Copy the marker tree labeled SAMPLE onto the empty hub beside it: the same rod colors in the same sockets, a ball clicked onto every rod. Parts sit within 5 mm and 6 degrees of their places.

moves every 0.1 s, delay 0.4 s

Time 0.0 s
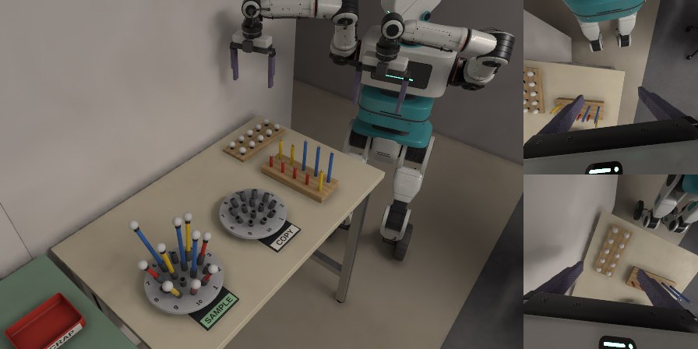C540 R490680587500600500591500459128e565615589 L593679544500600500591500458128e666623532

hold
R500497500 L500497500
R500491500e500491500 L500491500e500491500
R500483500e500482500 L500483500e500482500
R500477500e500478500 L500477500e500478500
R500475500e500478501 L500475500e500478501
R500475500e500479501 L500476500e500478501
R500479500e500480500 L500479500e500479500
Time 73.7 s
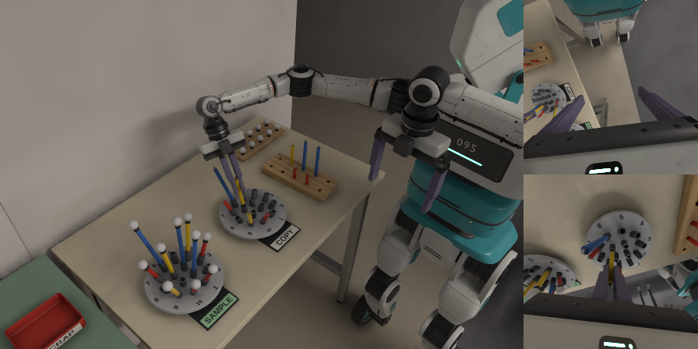C540 R482712478531588464590484540011e528651537 L577659419500600500566500425128e639603379

R501506501
R501506501
R501506500
R501505500
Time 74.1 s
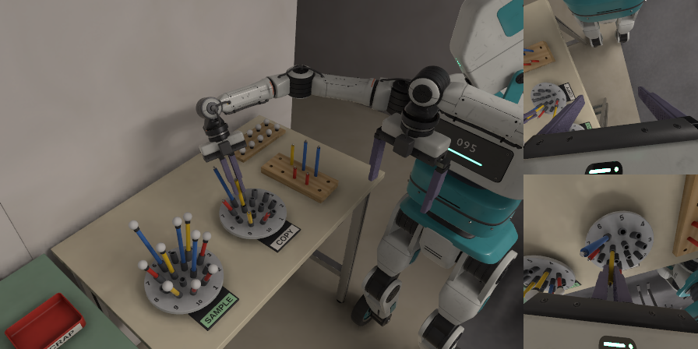C540 R483713478531588464590484540011e528652537 L577659419500600500566500425128e639603379

R501505500
R501506500
R501506500
R501506500
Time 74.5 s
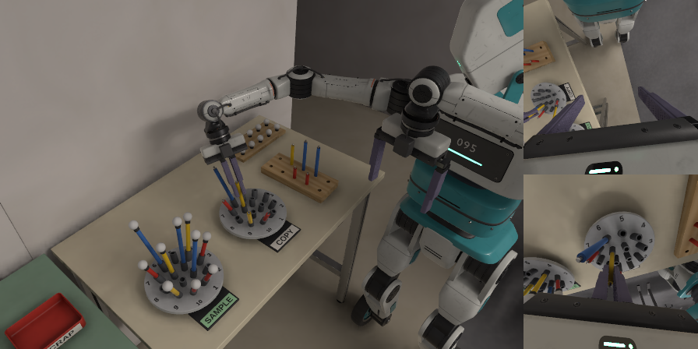C540 R483716478531588463590484540011e528653538 L577659419500600500566500425128e639603379

R501505501
R501504501
hold
hold
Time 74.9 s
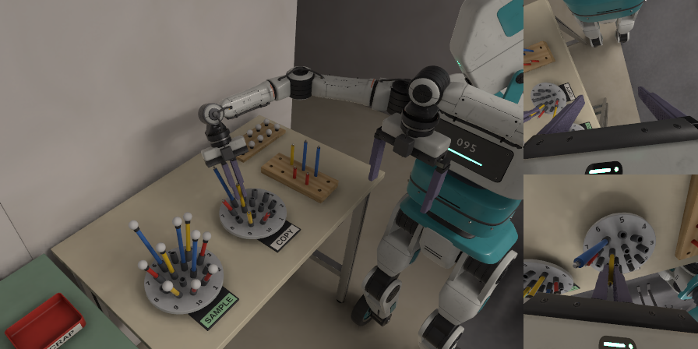C540 R483718478531588464590484540011e528653538 L577659419500600500566500425128e639603379

R500500500500500500500
hold
hold
hold
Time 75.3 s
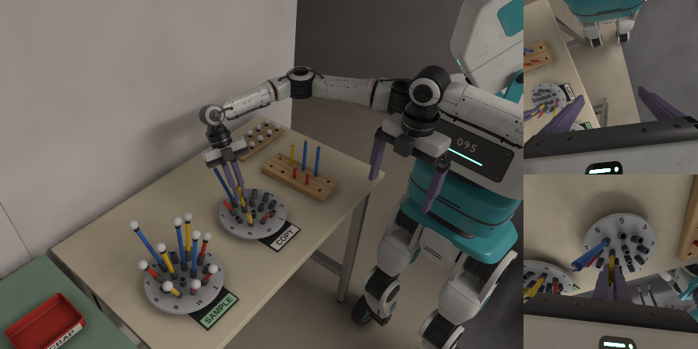C540 R484719478531588463590485540011e529654538 L577659419500600500566500425128e639603379

R500501500500500500519
hold
hold
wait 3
R500499500
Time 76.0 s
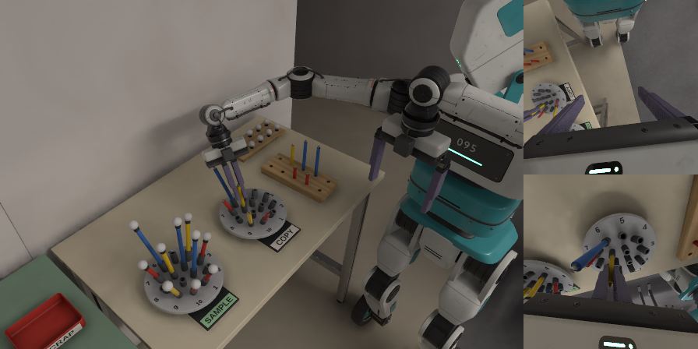C540 R484719478531588463591485540011e529654539 L577659419500600500566500425128e639603379

R499492500
R497483499
R496474499501500499500
R495469499
R498467503500499500500
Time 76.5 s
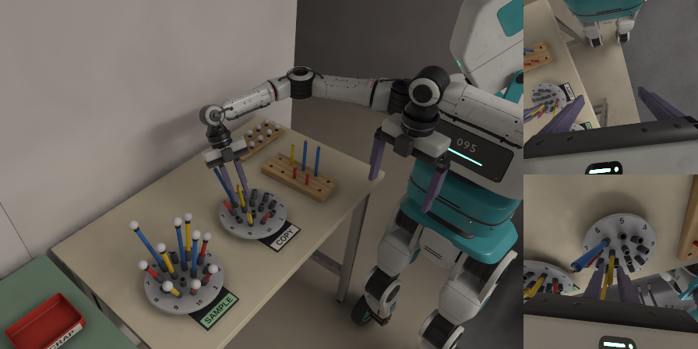C540 R484719478531588463590485540030e529654539 L577659419500600500566500425128e639603379

R504468508500497501500
R517477519499494502500
R531490530499490503500
R539497536499489503500
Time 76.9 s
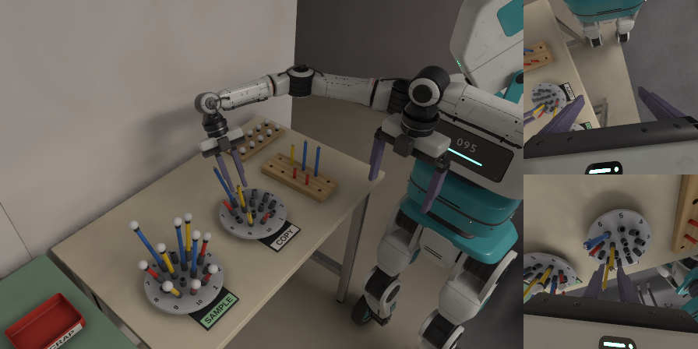C540 R482707478531588464590484540030e528651536 L577659419500600500566500425128e639603379

R541499537498488503500
R541499536498487503500
R541499537499488503500
R542500537499488503500
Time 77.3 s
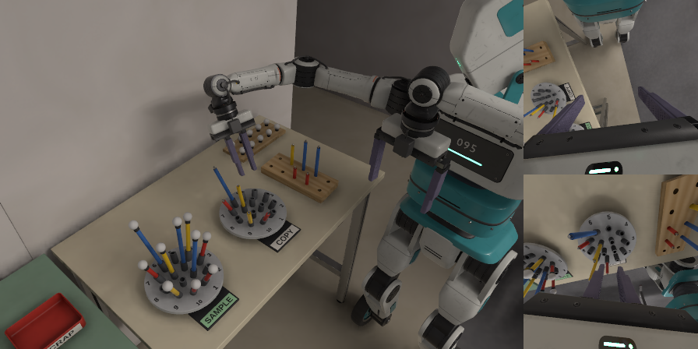C540 R491699488531589466586488549030e532648547 L577659419500600500566500425128e639603379

R542500537499487503500
R541499537499487502500e536509528
R539499535499488502500e537510524
R530505527499491502500e529509517
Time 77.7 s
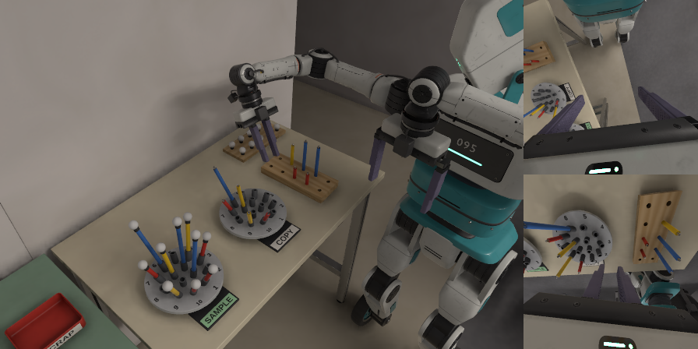C540 R508699504531590470577495564030e545651566 L577659419500600500566500425128e639603379

R519512517499494501500
R510511508
R503505503
hold
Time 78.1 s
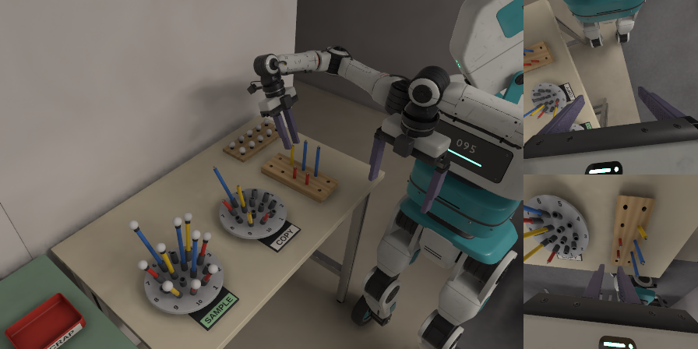C540 R526699520531591474564500577030e564655580 L577659419500600500566500425128e639603379

R500500500
hold
R500507500
R500516500
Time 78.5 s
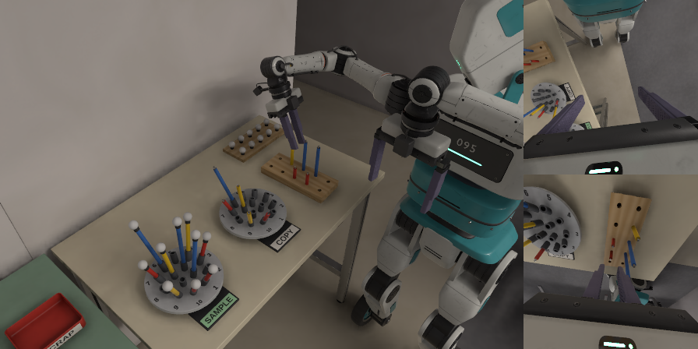C540 R529702522532591474562501579030e567656582 L577659419500600500566500425128e639604379

R500527500
R500536500
R500539500
R500539500e501502500
R500535500
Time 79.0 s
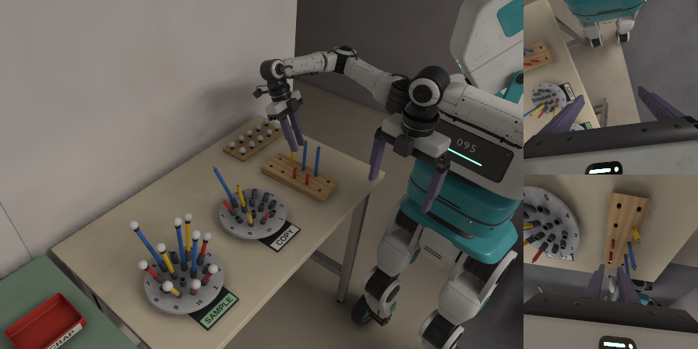C540 R529705522532591475562500579030e568656582 L577659419500600500566500425128e639603379

R500531500
R500526500
R500520500
R500512501
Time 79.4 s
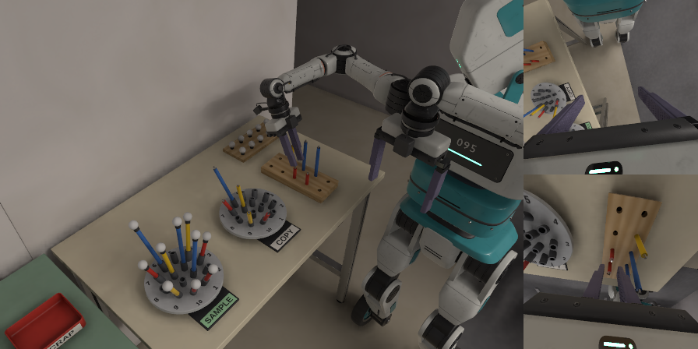C540 R529722522533591475562500579030e568655582 L577659419500600500566500425128e639603379

hold
R500501500
R500500500500500500470
R500500500
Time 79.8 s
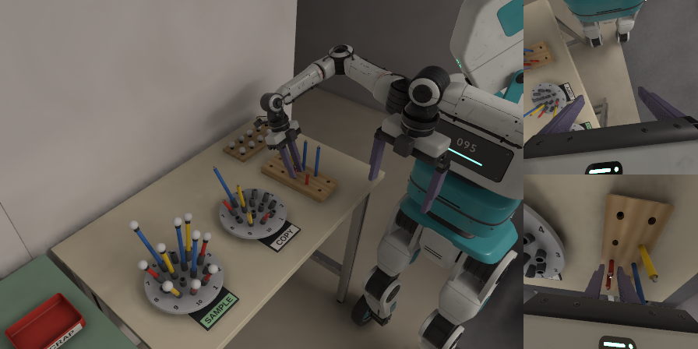C540 R529733522532591475562500579030e567655581 L577659419500600500566500425128e639603379

hold
hold
hold
hold
hold
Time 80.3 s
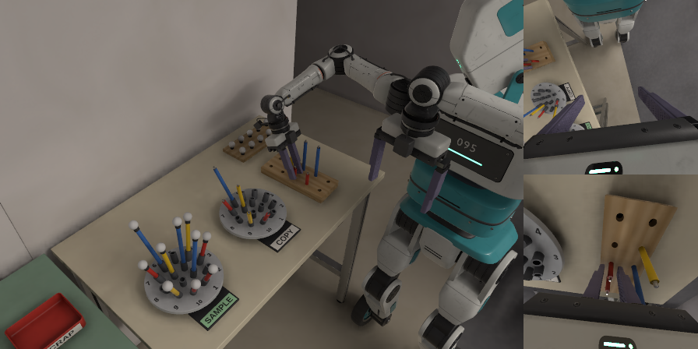C540 R529735522532591475562500579030e567655581 L577659419500600500566500425128e639603379

hold
R500488500
R500476499
R499466497501500501500e503504501
R498461492501500502500
R495462479502500504500
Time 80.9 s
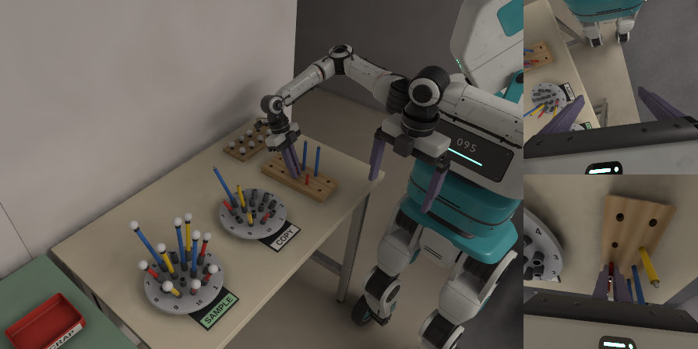C540 R529735522532591475562500579011e567655581 L577659419500600500566500425128e639603379

R493468465503500507500
R491475455504500509500
R490482451504500510500
R489489449503501511500
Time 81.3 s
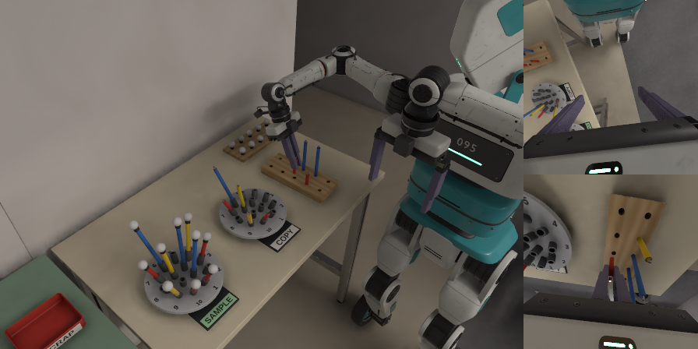C540 R528721520530592475562501578011e568656582 L577659419500600500566500425128e639603379

R489495448503501512500
R489501448504501512500
R488507450504501512500
R486516457503500510500
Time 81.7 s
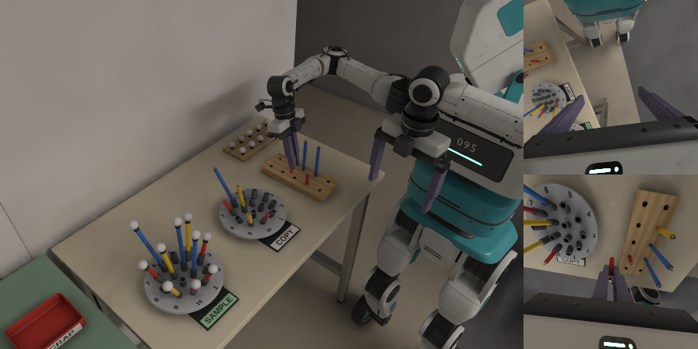C540 R525709503518597481562504579011e557653576 L577659419500600500566500425128e639603379

R485524467502500508500e479498470
R486526483501501505500e489500482
R489523496500500503500e497502495
R494514501
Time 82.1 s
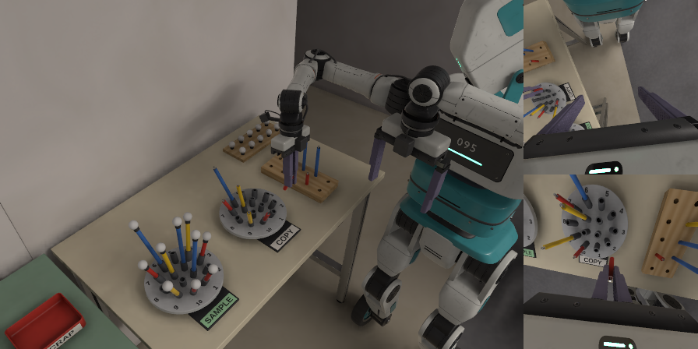C540 R520709480500599487562510578011e541650560 L577659419500600500566500425128e639603379

hold
hold
hold
hold
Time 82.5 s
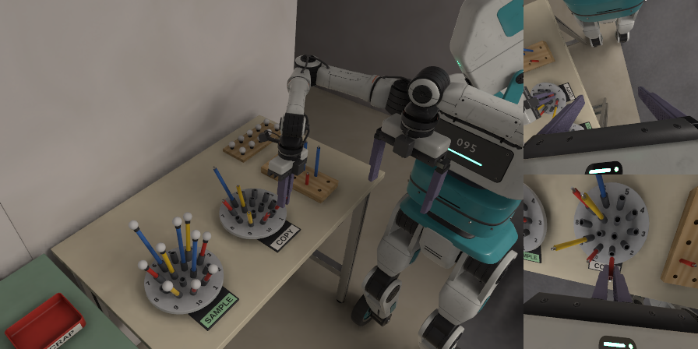C540 R514720471492599490560513579011e535650552 L577659419500600500566500425128e639603379

R499502501
R498503501
R498504501
R497505501
R497505501
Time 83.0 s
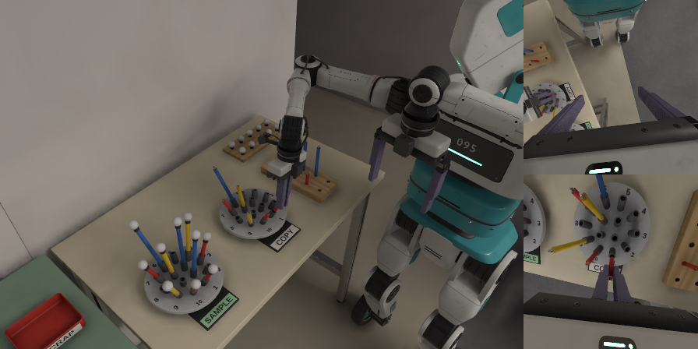C540 R514721471492599489560513579011e535650552 L577659419500600500566500425128e639603379

R498505501
R498505501
R498505501
R498505501
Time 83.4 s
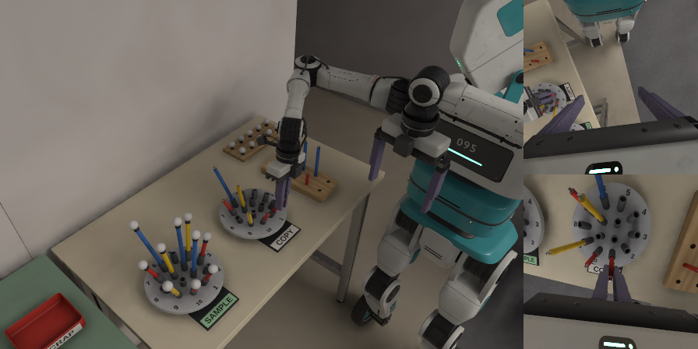C540 R513723472492599490561513578011e535651552 L577659419500600500566500425128e639603379

R498506501500501500500
R498506501
R498505501
R498505501
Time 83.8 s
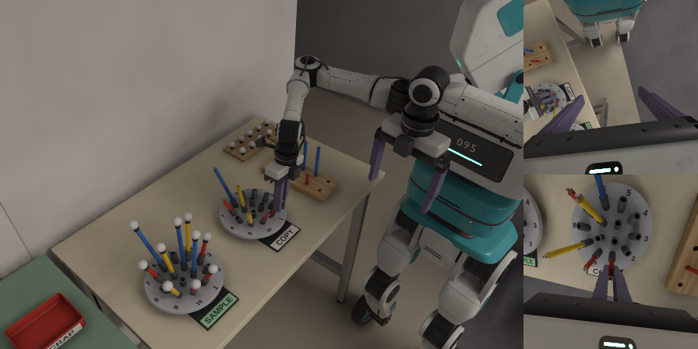C540 R512725472492599489560513579011e535651552 L577659419500600500566500425128e639603379

R498504501
hold
hold
R499501500
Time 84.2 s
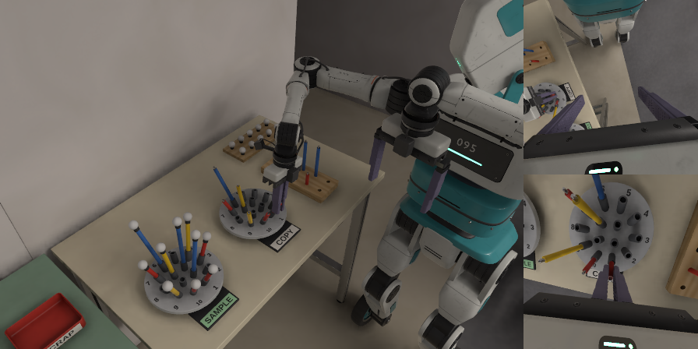C540 R511727472492599489561514578011e535652552 L577659419500600500566500425128e639603379

hold
hold
hold
R500500500
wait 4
R500500500500500500519
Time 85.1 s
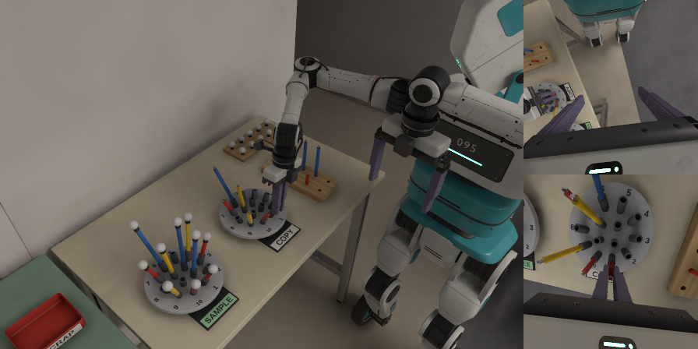C540 R511727472492599489561513578011e535652552 L577659419500600500566500425128e639603379

hold
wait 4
R502495499
R506487498
R510478496
